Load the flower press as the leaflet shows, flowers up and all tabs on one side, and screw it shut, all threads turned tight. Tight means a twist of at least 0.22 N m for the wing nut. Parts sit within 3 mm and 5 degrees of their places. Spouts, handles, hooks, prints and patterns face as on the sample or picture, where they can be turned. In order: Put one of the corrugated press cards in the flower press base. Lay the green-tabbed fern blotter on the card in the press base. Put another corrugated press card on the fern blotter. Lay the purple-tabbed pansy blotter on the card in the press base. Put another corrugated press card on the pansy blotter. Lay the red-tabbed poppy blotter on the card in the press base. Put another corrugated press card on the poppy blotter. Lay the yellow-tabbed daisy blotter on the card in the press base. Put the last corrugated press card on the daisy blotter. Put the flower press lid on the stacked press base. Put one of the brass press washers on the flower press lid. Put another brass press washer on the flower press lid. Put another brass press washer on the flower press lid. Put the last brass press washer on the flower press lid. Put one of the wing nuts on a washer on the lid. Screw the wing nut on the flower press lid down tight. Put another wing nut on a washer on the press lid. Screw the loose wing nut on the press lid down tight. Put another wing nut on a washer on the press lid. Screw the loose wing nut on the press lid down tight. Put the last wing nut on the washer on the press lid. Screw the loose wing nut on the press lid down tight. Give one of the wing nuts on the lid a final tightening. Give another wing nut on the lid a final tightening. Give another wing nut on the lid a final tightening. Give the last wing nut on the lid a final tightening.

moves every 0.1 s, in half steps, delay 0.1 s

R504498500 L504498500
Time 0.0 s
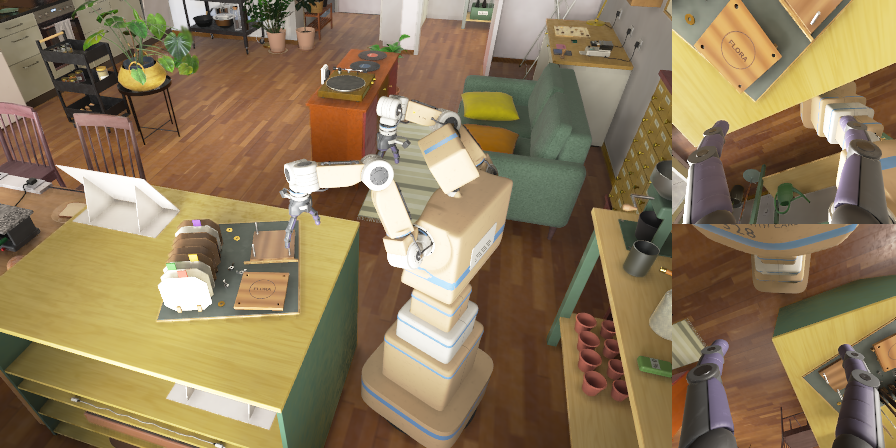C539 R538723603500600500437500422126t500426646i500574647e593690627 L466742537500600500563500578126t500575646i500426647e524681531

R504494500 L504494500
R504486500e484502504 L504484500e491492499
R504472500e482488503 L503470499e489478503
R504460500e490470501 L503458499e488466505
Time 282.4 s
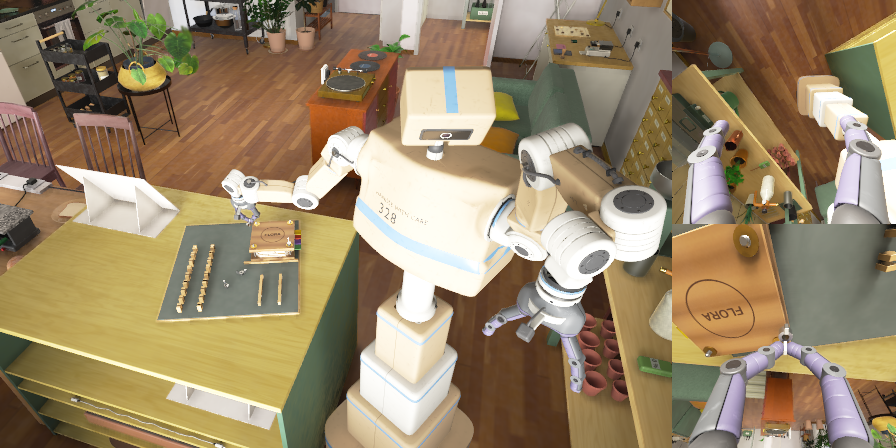C539 R408778601506595531402500520000t500493646i500509646e470722566 L571657357500600501429500571126t500575646i500426647e586598412

B517504490
B510502494
hold
hold
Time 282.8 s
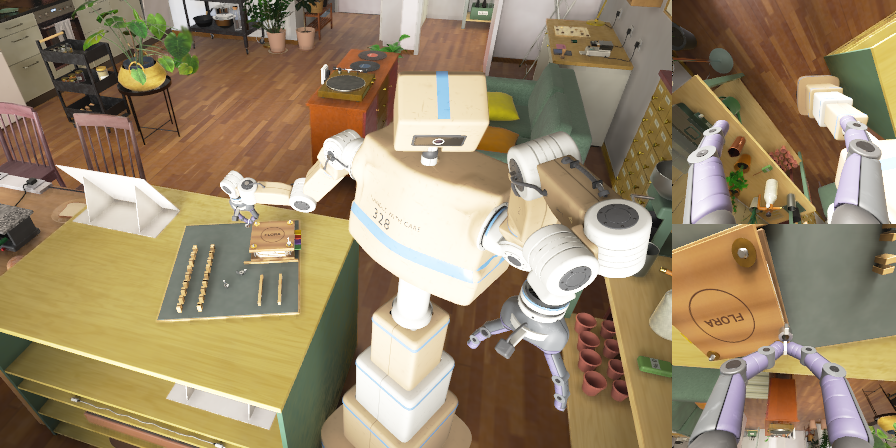C539 R408778599507595530403500522000t500493646i500509646e468722563 L564657351500600501431500573126t500575646i500426647e579598405

hold
hold
hold
R501494526500484500500
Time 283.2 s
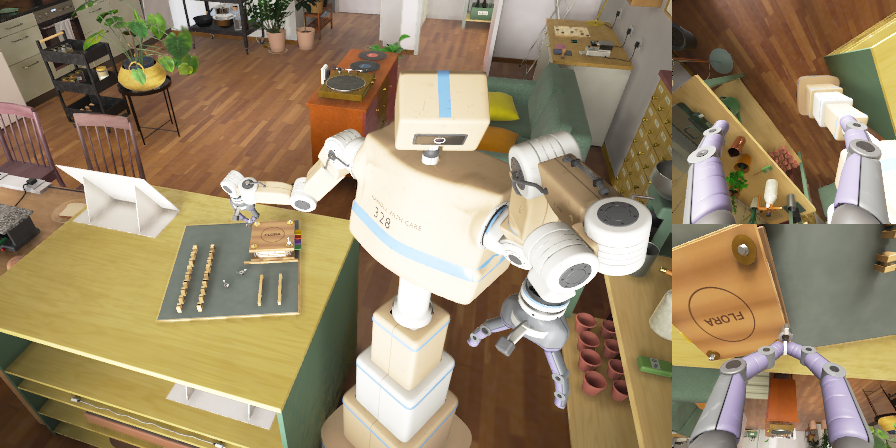C539 R408778600507595530403500522000t500493646i500509646e468722562 L564657352500600500431500573126t500575646i500426647e579598405

R502494557500470500500
R503494569500464500500
R502494559499468502500
R502496536499480502500
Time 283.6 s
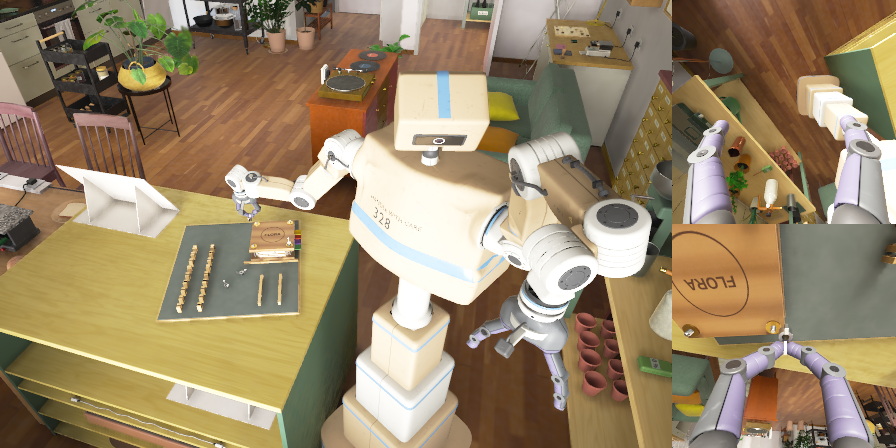C539 R408778610501595531400500503000t500493646i500509646e469721565 L564657352500600500431500573126t500575646i500426647e579598405

hold
hold
hold
R516506500501500503500
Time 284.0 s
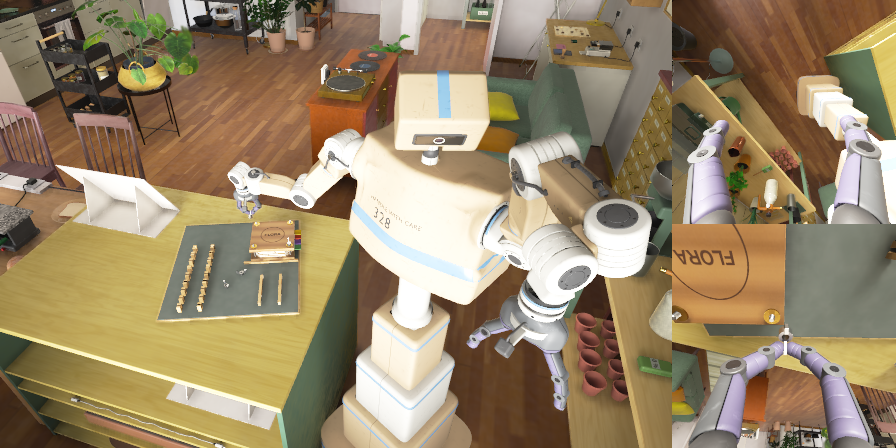C539 R407778613499595530400500497000t500493646i500509646e469721566 L564657351500600500431500573126t500575646i500426647e579598404

R527516502500500507500
R528522503500500507500
R522520501501500505500
R513510501501500503500
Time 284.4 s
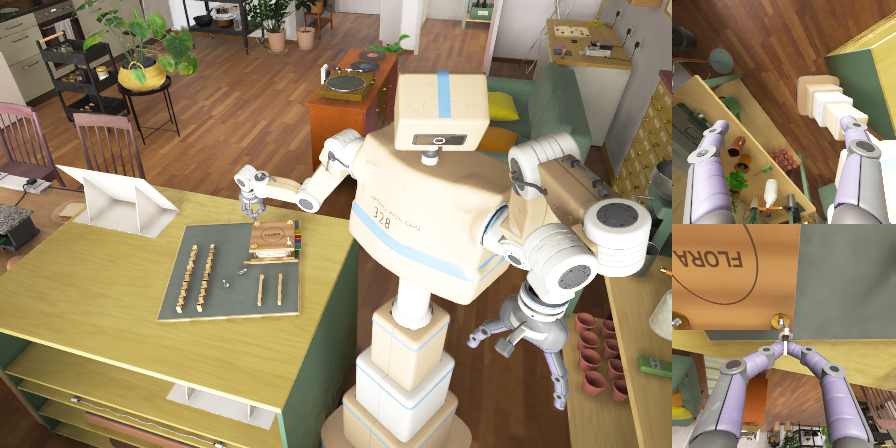C539 R411782614495595531400496497000t500493646i500509646e474724564 L564657352500600500431500573126t500575646i500426647e579598405

hold
hold
R503498499
hold
R504500500
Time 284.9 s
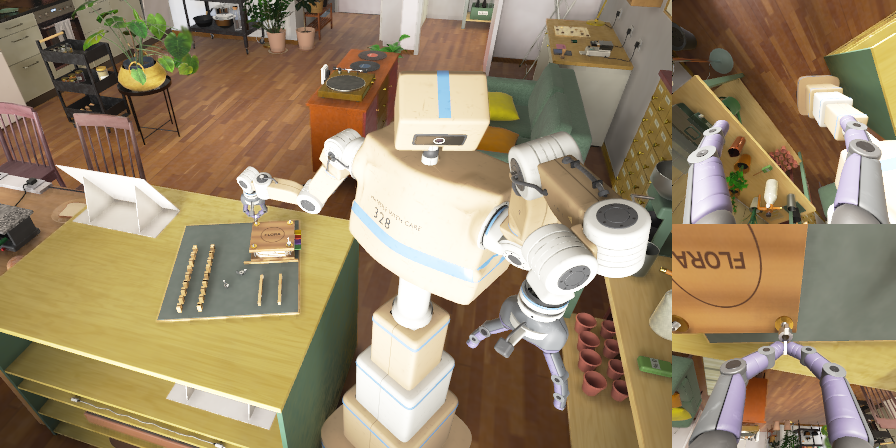C539 R412783613495595531400496497000t500493646i500509646e475725564 L564657352500600500431500573126t500575646i500426647e579598404

R503504499
R503508499 L504498500
R503506499
R503506499
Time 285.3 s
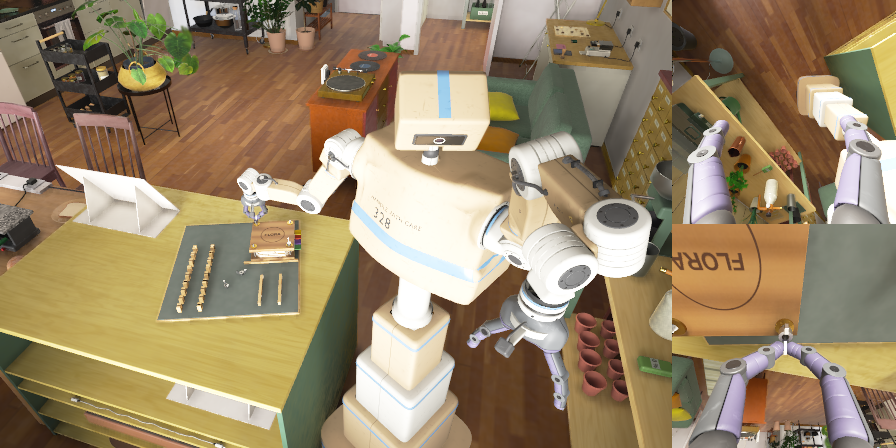C539 R412785613495595531400496497000t500493646i500509646e475725563 L564657352500600500431500573126t500575646i500426647e579598404

R503506499
hold
R503494499
hold
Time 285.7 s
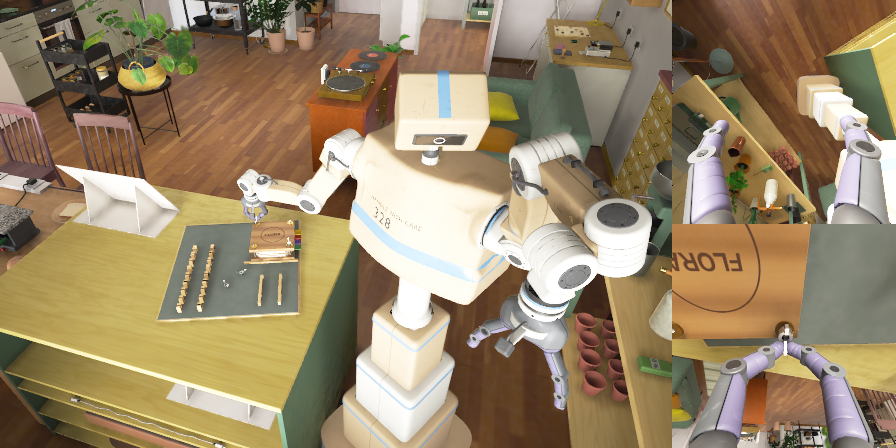C539 R412786613495595531400496497000t500493646i500509646e475725563 L564657352500600500431500573126t500575646i500426647e579598404

hold
hold
hold
hold
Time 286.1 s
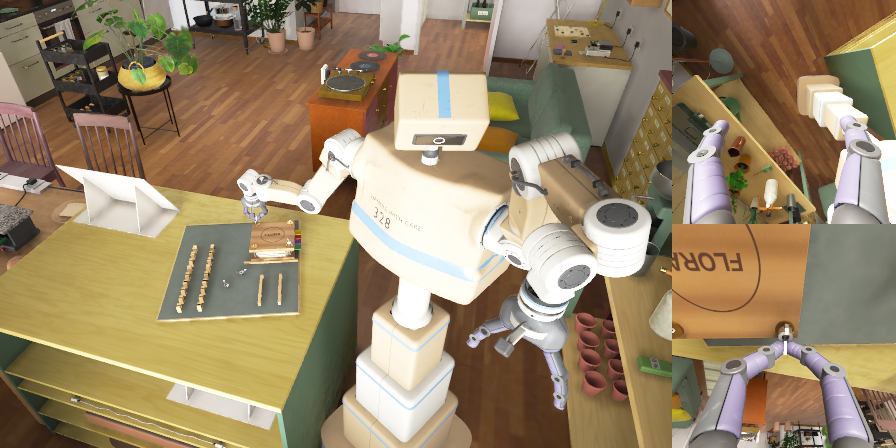C539 R412786614495595531400496497000t500493646i500509646e475725563 L564657352500600500431500573126t500575646i500426647e579598404

hold
hold
Rt500507497i500488495
Rt500503499i500494498
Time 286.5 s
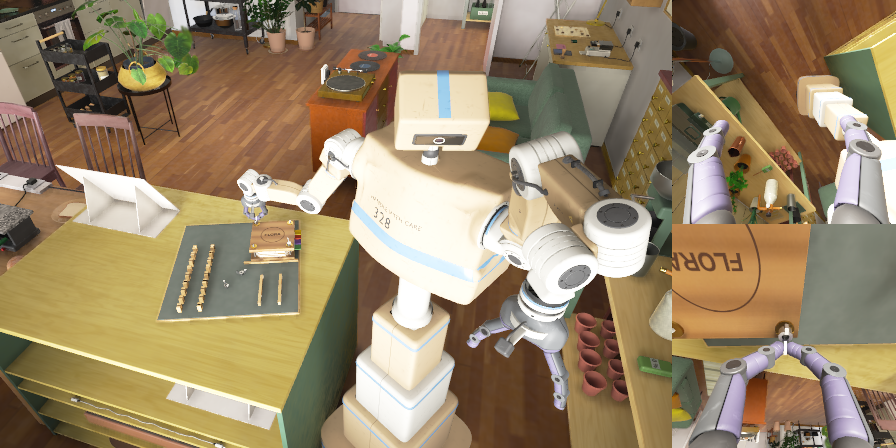C539 R412786614495595531400496497000t500493646i500509646e475725563 L564657352500600500431500573126t500575646i500426647e579598404

Rt500499500i500501500
Rt500497500i500503500
Rt500496500i500505500
Rt500491500i500508500
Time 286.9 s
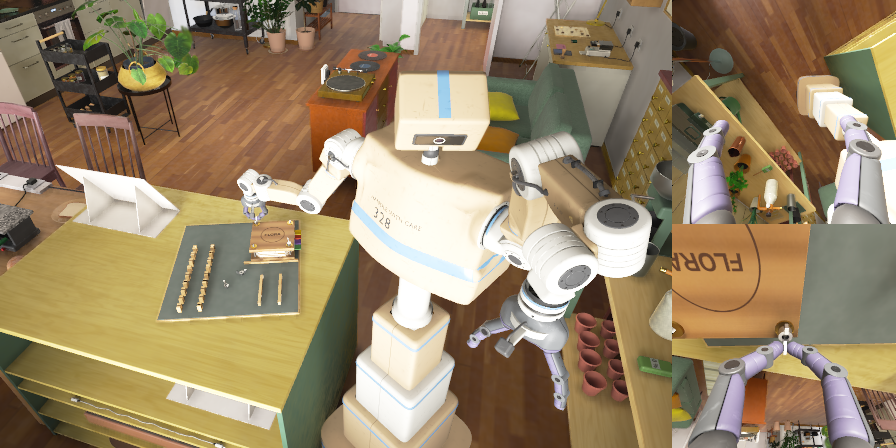C539 R412786613495595531400496497004t500491646i500511647e475725563 L564657352500600500431500573126t500575646i500426647e579598404

Ri500506500
Ri500503500
hold
hold
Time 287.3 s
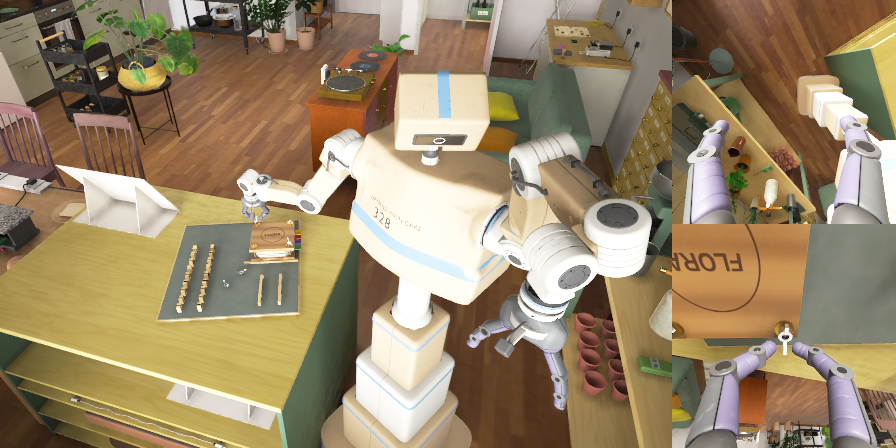C539 R412786613495595531400496497018t500483646i500517647e475725563 L564657352500600500431500573126t500575646i500426647e579598404

hold
R503490499497500501500
R503480499496500500500
R504474498489484498500
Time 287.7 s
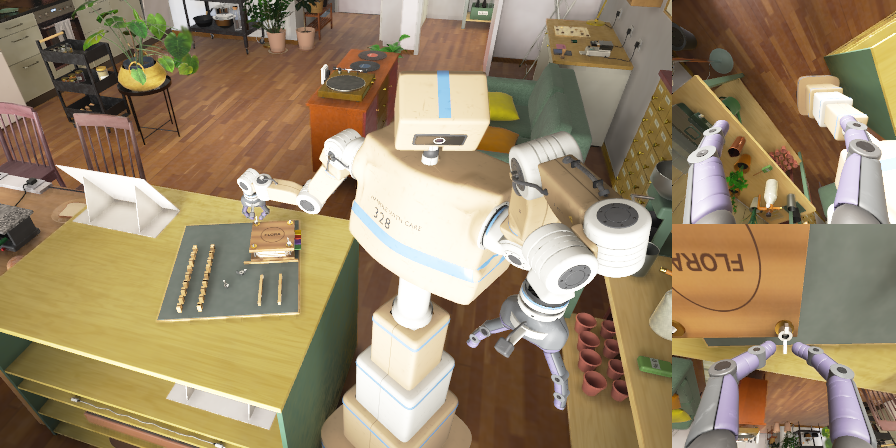C539 R412785613495595530400495497018t500483646i500517647e475725563 L564657352500600500431500573126t500575646i500426647e579598404

R504474498484460495500
R502480497482434492500
R502486497483416490500
R503492495484402488500
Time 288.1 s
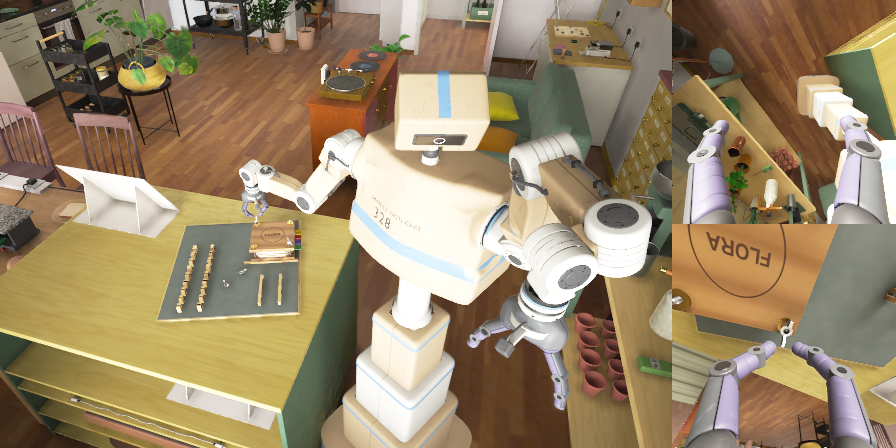C539 R412781612491598517407498464018t500483646i500517647e473724563 L564657352500600500431500573126t500575646i500426647e579598404

R503496495486392485500
R500496496489390484500
R500496496493386484500
R502496497497386489500
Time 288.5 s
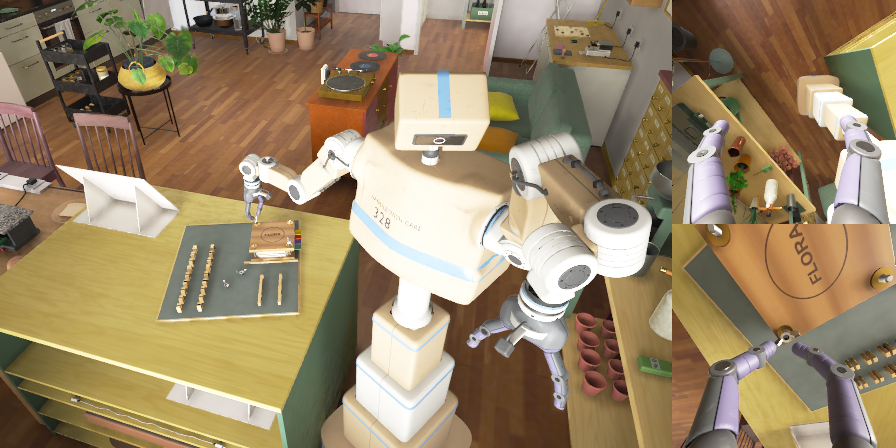C539 R412781611495600502456500410018t500483646i500517647e467718568 L564657352500600500431500573126t500575646i500426647e579598404

R502496497500386493500
R503494499500386496500
R503496499499384497500
R503504499500384500500e493468528
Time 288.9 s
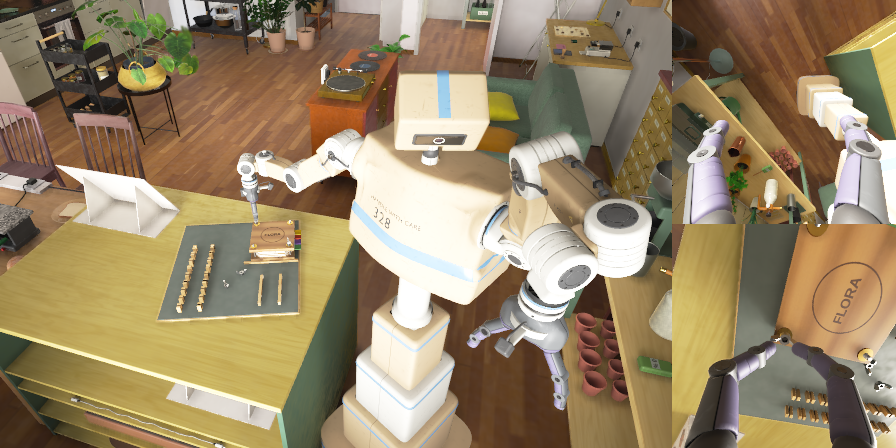C539 R412780611500600500536500407018t500483646i500517647e464711575 L564657352500600500431500573126t500575646i500426647e579598404

R503518499500384500500
R504522500500448500500
R504518500499542502500e502512489
R503512499499606502500e508534475
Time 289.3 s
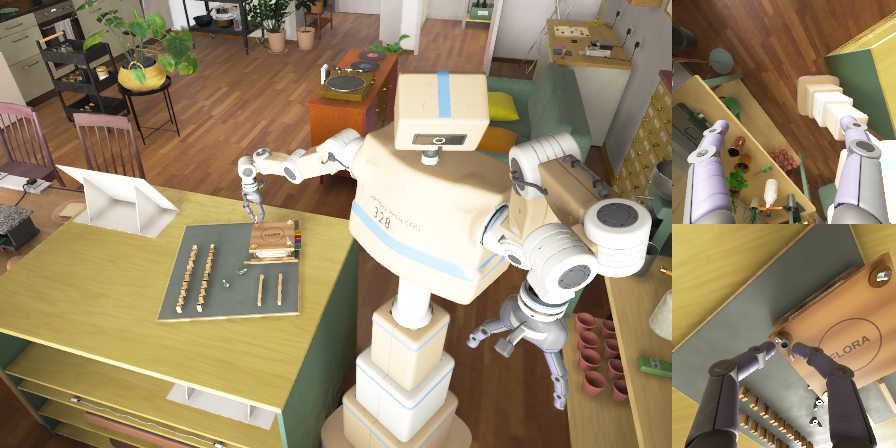C539 R412784611501600500578500438018t500483646i500517647e463705580 L564657352500600500431500573126t500575646i500426647e579598404

R503504499500626500500e507536469
R503498499500630500500
R503496499502626501500
R503498499502626501500
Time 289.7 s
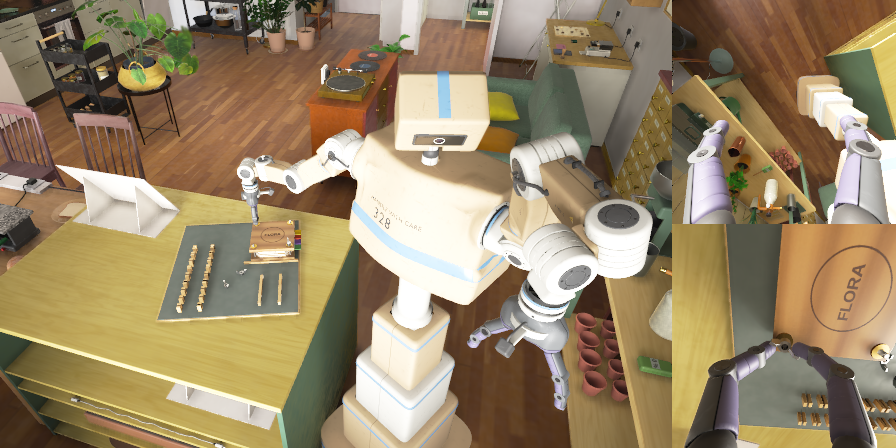C539 R412786611500600499503499400019t500482646i500517647e464712574 L564657351500600500431500573126t500575646i500426647e579598404

R503498499500628500500
R503496499500626500500
R503496499500626500500
R500498500501626498500
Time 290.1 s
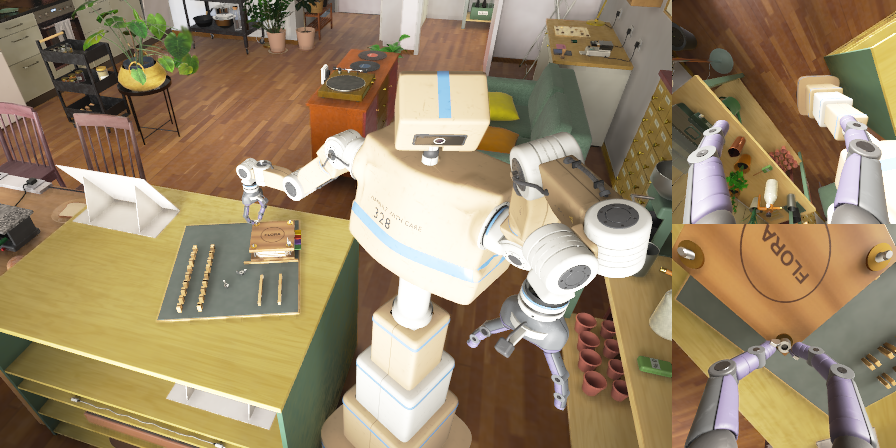C539 R412786610500600499424499435019t500482646i500517647e464716569 L564657352500600500431500573126t500575646i500426647e579598404

R502498501501628498500i500499499
R502496501503626499500t500501499
R503496499502626501500t500502499
R503496499500626500500
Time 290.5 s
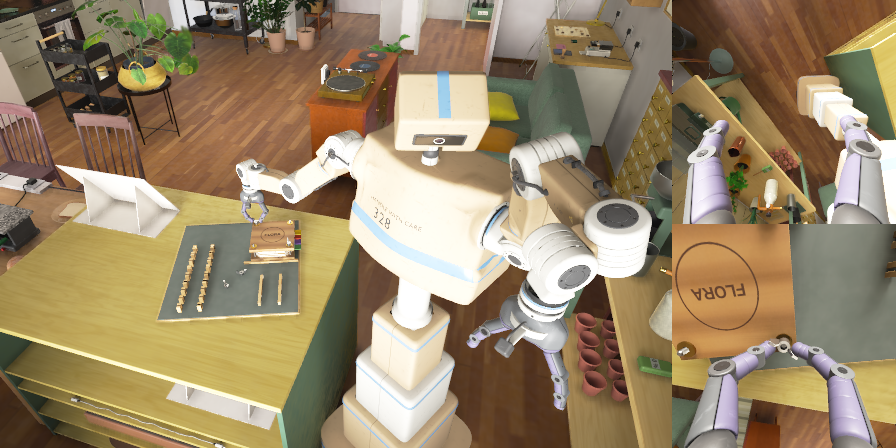C539 R412786610500600500402500520019t500481646i500517646e462716566 L564657352500600500431500573126t500575646i500426647e579598404

R503496502500624500500e468476495
R503496502501590498500
R503496499501544498500
R503496499
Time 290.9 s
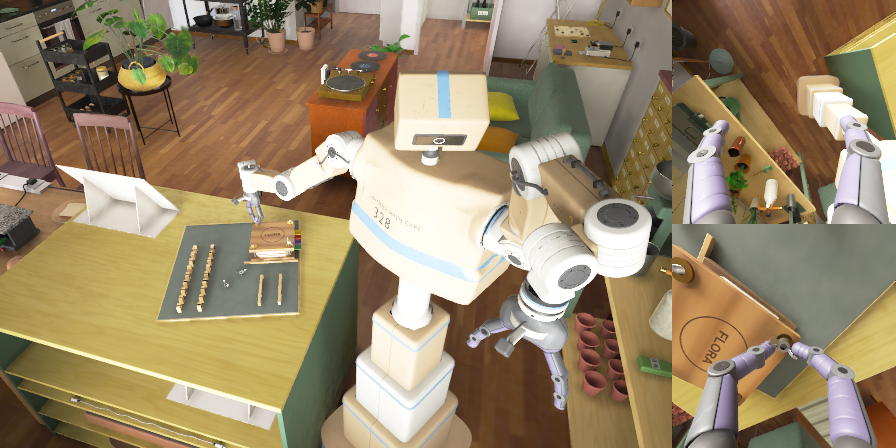C539 R412786611500600500440500580019t500482646i500517646e457712565 L564657352500600500431500573126t500575646i500426647e579598404

Rt500502500
hold
Rt500502500i500500501
R503496499500492500500
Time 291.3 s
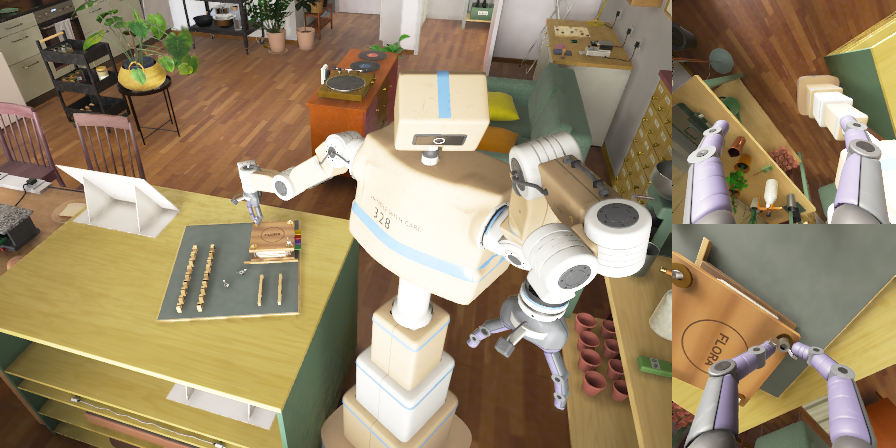C539 R412786610500600500441500581018t500482646i500517646e456712565 L564657352500600500431500573126t500575646i500426647e579598404

R503488499500450500500
R502480501499404502500i500499500
R504476500499378502500
R504478500500376500500t500499500
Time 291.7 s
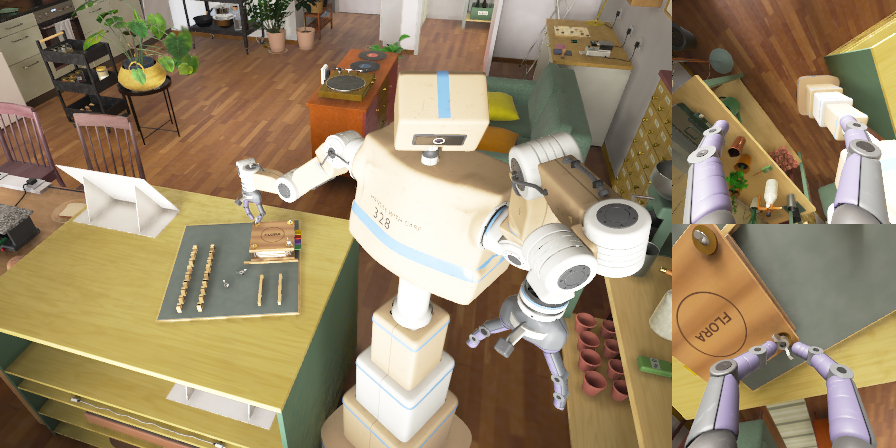C539 R411784611500600500412500548017t500484646i500517647e459714565 L564657352500600500431500573126t500575646i500426647e579598404

R504480500500374500500
R503486499499376502500
R503492499499374502500
R503494499500376500500
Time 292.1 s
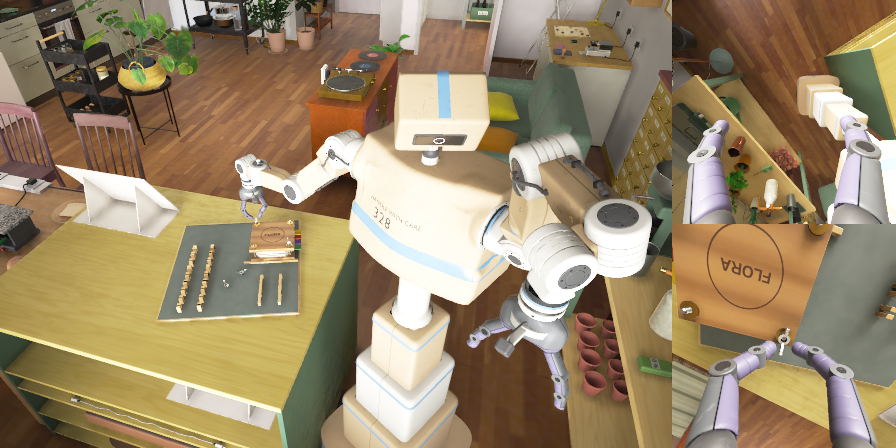C539 R412781610500600500408500461018t500483646i500517647e463717566 L564657352500600500431500573126t500575646i500426647e579598404

R503496499500374500500
R504496500498374499500
R503496499497376501500
R502496501499376502500
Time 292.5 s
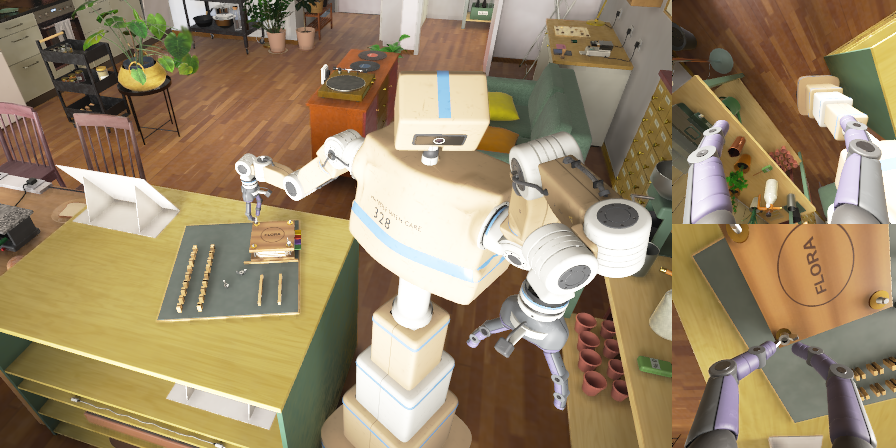C539 R412781610501600500473500404018t500483646i500517647e464716569 L564657352500600500431500573126t500575646i500426647e579598404

R502498501499372502500
R503498499500372500500e495474527
R503508499500374500500
R503520499500390500500
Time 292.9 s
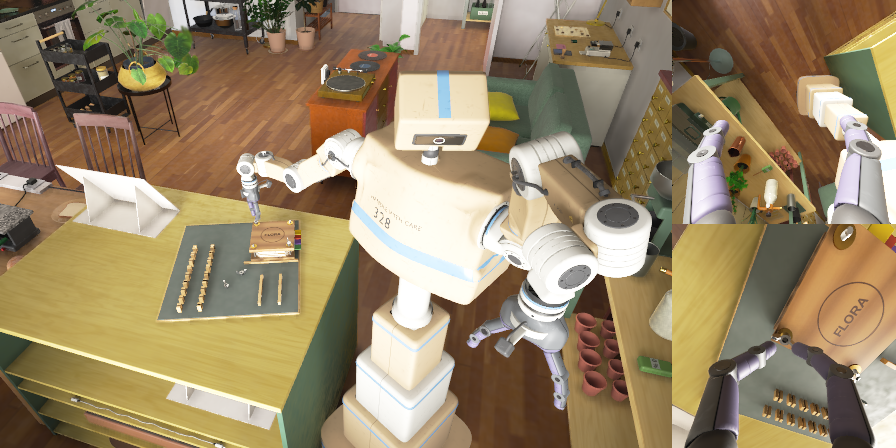C539 R412781610500600500558500419018t500483646i500517647e464711575 L564657352500600500431500573126t500575646i500426647e579598404

R504522500497472501500
R504516500499566502500e503518483
R503508499499616502500e507534469
R504502498500628500500
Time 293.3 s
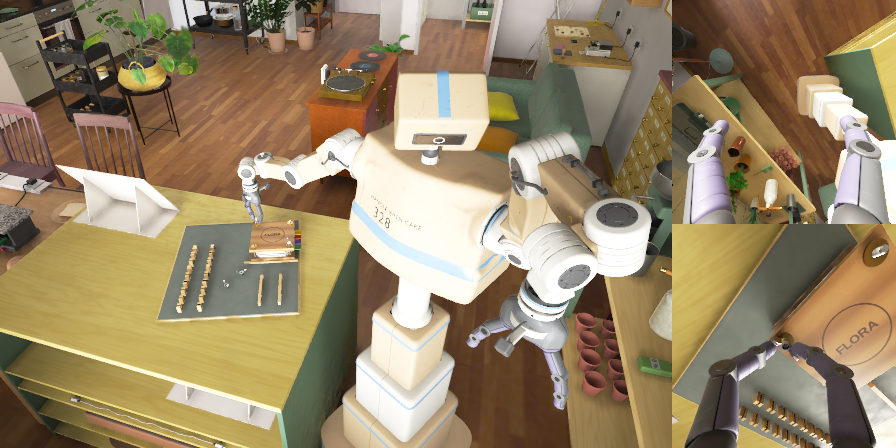C539 R412786611500600500560500420018t500483646i500517647e464708577 L564657352500600500431500573126t500575646i500426647e579598404

R504498498500628500500
R503498499501628498500
R503498499501626498500
R503498499502628501500i500500499
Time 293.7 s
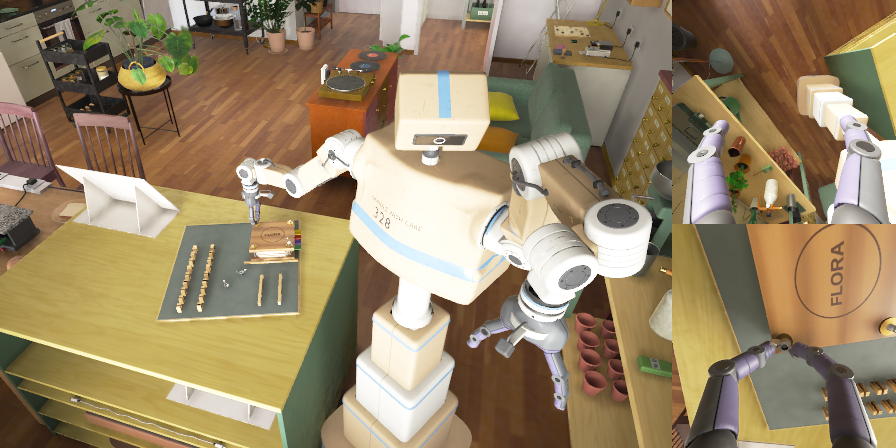C539 R412786611500600499474499403018t500482646i500517647e464714571 L564657352500600500431500573126t500575646i500426647e579598404

R503498499502626501500
R502496501500626500500
R502496501501624498500
R502496501501628498500
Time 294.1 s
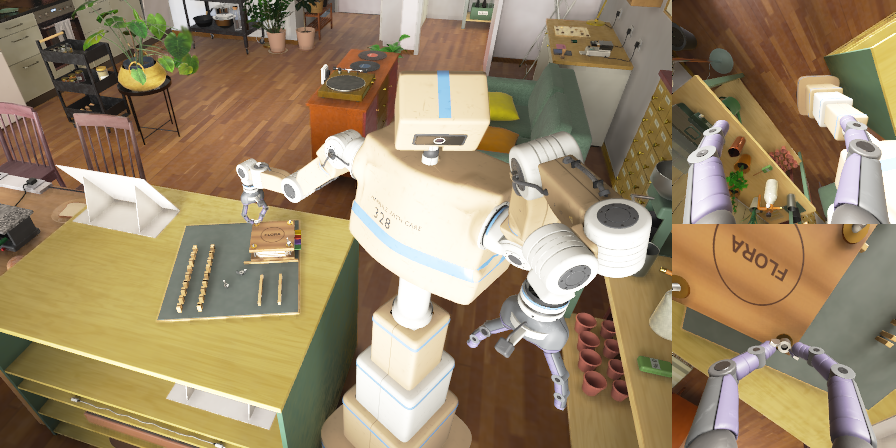C539 R412786610500600499408499460019t500482646i500517646e463716567 L564657352500600500431500573126t500575646i500426647e579598404

R502498501500626500500
R502496501502626501500
R503496499501626498500e467476492
R503496499501612498500t500502499
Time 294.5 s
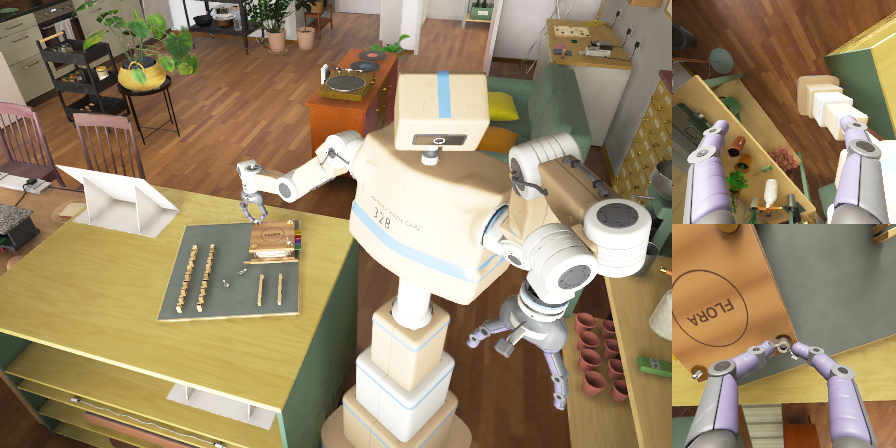C539 R412786611500600500412500547019t500482646i500517646e459714565 L564657352500600500431500573126t500575646i500426647e579598404

R504488500500524500500
R504480500500434500500i500500501
R504476500500384500500
R503476499500374500500t500500501
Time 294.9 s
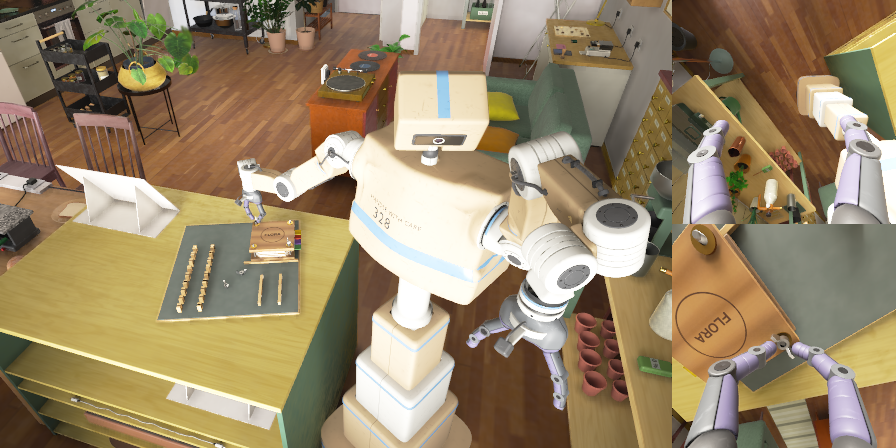C539 R412784611500600500412500547018t500483645i500517647e457713565 L564657352500600500431500573126t500575646i500426647e579598404

R503482499500374500500t500499501
R503486499500372500500
R504492500499372502500
R504494500499376502500
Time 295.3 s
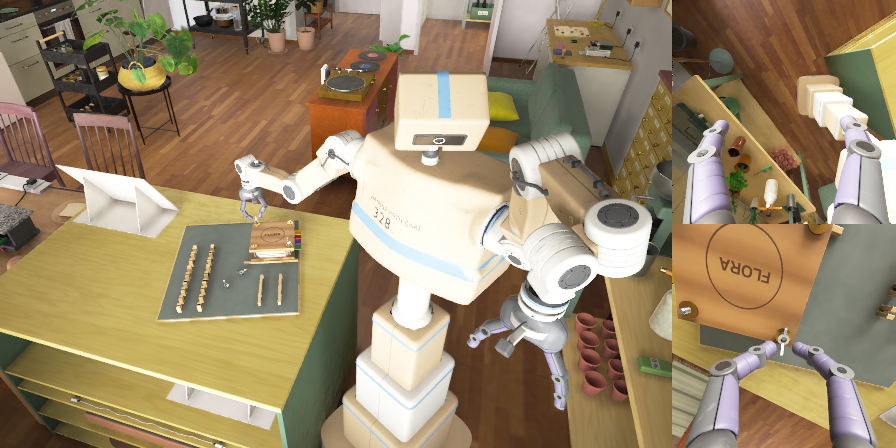C539 R412781610500600500408501461018t500483646i500517647e462716566 L564657352500600500431500573126t500575646i500426647e579598404

R504496500500374500500
R503496499500376500500
R503496499500372500500
R503496499497374501500
